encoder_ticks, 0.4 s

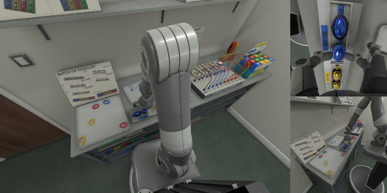R joints -21 17 -18 136 7 28 -25, 440 27 868, 7 1 -100, 98 17 7, 33, tips 0 -29 158, 30 95 176, 0 27 161, -30 94 176. Torso joints 730. Base. Camera 13 138 1593, 61 -15 -78, -24 -97 0
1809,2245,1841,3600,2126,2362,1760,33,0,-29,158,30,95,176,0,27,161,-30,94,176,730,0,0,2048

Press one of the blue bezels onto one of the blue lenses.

1823,2269,1856,3599,2151,2337,1750,19,0,-20,153,30,95,176,0,10,153,-30,94,176,730,0,0,2048
